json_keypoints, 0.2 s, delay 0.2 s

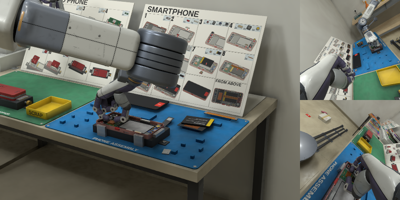R 468 -309 28, 0 0 -100, 12 99 0, 6, tips 18 31 107, 18 61 108, 6 44 65, -10 42 58, -22 41 53. L 664 -38 227, -5 -20 -98, -3 98 -20, 0, tips 14 -39 123, 22 -48 125, 4 -49 124, -12 -51 122, -28 -53 110. Base. Camera -652 -806 561, 88 31 -36, 32 -95 -1
{"right": {"points": [468.1, -309.7, 148.5, 466.7, -322.7, 28.4, 469.7, -296.3, 28.5], "thumb": [17.7, 31.1, 106.8], "index": [18.0, 60.7, 108.1], "middle": [6.4, 44.5, 64.7], "ring": [-10.4, 41.8, 57.9], "little": [-21.7, 41.1, 52.5]}, "left": {"points": [670.2, -13.9, 344.8, 664.0, -28.1, 225.3, 664.6, -47.7, 229.3], "thumb": [13.6, -39.1, 123.3], "index": [21.5, -48.0, 124.8], "middle": [4.2, -49.0, 124.3], "ring": [-12.3, -50.9, 121.8], "little": [-27.9, -52.5, 109.6]}, "base": [0.0, 0.0, 0.000]}

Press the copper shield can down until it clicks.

{"right": {"points": [468.7, -310.1, 155.2, 467.6, -319.8, 35.2, 470.0, -299.9, 35.3], "thumb": [17.7, 35.8, 106.8], "index": [18.8, 57.0, 108.1], "middle": [6.4, 43.5, 74.7], "ring": [-10.4, 39.8, 65.9], "little": [-20.7, 39.1, 59.5]}, "left": {"points": [670.2, -13.8, 344.8, 664.0, -28.0, 225.4, 664.6, -47.6, 229.4], "thumb": [14.1, -42.4, 122.3], "index": [22.1, -50.2, 124.8], "middle": [4.2, -48.7, 124.2], "ring": [-12.4, -50.8, 121.8], "little": [-27.8, -52.5, 109.6]}, "base": [0.1, 0.2, 0.000]}
